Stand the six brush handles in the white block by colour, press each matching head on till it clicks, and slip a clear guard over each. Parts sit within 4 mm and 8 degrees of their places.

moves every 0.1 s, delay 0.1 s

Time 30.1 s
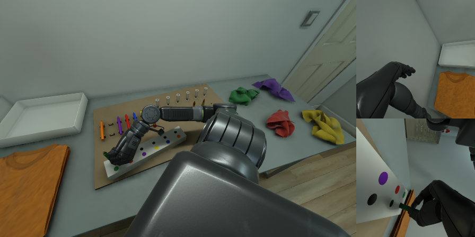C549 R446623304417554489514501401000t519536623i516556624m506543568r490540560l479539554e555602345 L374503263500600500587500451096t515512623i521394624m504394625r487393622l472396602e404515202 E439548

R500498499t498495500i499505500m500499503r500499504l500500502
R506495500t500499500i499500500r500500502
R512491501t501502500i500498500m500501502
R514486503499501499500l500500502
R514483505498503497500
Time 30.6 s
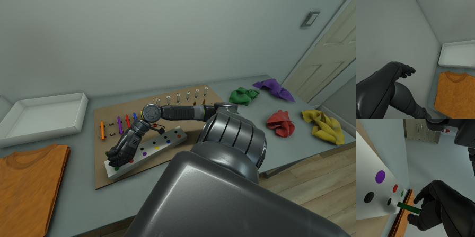C549 R448622305417554489514501401014t515526624i515568625m506542572r490540566l478539558e557600346 L374503263500600500587500451096t515512623i521394624m504394625r487393622l472396602e405515202 E439548

R511484509496505492500m500501501
R507486513494508488500l501500501
R502490517492509486500
R500493519491510486500
R498496520491510486500
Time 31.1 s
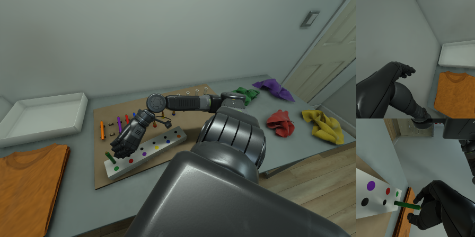C549 R453615310424565492503491400013t515527624i515567625m507543574r490540566l479539560e561591350 L374503263500600500587500451096t515512623i521394624m504394625r487393622l472396602e404515202 E439548

R497497520492510485500
R496499519492510485500
R495500519492510485500
R494501519492510485500
R494501519492510485500
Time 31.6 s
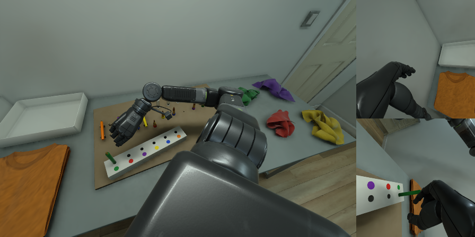C549 R452615321442581492482478404013t515527624i515567625m507543574r490540566l479539560e557588353 L374503263500600500587500451096t515512623i521394624m504394625r487393622l472396602e404515202 E439548

R494502519492510485500
R493502519492510485500
R493502519492510486500
R493503519492510486500
R493503518492510485500
